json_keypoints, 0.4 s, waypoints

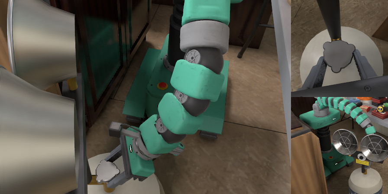R 766 -73 461, 21 -61 -77, -89 -44 10, 53. Camera 1084 93 1067, -69 -18 -71, -26 97 1
{"arm": {"points": [740.6, -0.6, 552.9, 798.6, -57.2, 457.2, 733.4, -89.3, 464.5]}}

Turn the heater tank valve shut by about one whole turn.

{"arm": {"points": [755.5, 1.2, 554.5, 810.7, -62.7, 458.0, 724.9, -88.4, 468.1]}}
